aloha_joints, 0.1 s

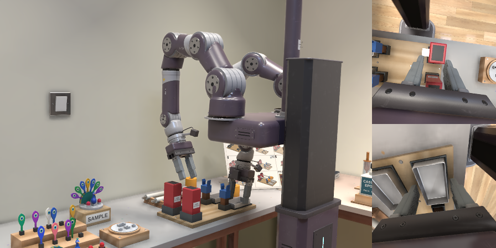R joints -19 60 44 109 -16 -38 -58, 216 -94 42, 1 18 -98, -100 -1 -1, 66. L joints -6 39 35 107 3 28 0, 248 163 169, -47 3 -88, 5 100 0, 43. Torso joints 858. Base. Camera -815 1225 509, 71 -70 -10, -70 -71 2
[-0.110, 0.674, 0.606, 1.869, 0.056, 0.482, 0.002, 0.45, -0.336, 1.053, 0.766, 1.907, -0.275, -0.671, -1.018, 0.70, 0.858, 0.000, 0.000, 0.000]

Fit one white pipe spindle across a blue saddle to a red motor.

[-0.185, 0.688, 0.571, 1.808, -0.075, 0.493, -0.022, 0.45, -0.322, 0.979, 0.769, 1.977, -0.278, -0.665, -1.028, 0.81, 0.858, 0.000, 0.000, 0.000]
